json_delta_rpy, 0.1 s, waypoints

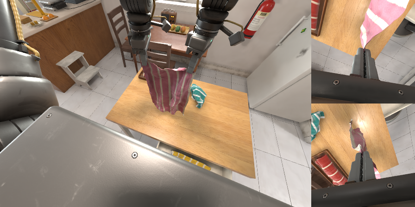R 464 21 1259, -11 4 -99, -97 21 11, 2. L 463 217 1239, 4 1 -100, -97 -23 -5, 2. Base. Camera 115 26 1521, 50 20 -84, 37 -93 0

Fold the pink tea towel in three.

{"right": {"position": {"x": -13.5, "y": 2.7, "z": -3.4}, "rotation": {"roll": -0.2, "pitch": 0.7, "yaw": 6.8}, "grip": 0.01}, "left": {"position": {"x": -13.4, "y": 9.2, "z": 11.5}, "rotation": {"roll": 4.5, "pitch": 6.6, "yaw": -6.6}, "grip": 0.00}, "base": {"forward": 0.1, "left": 0.0, "turn_left": 0.0}}
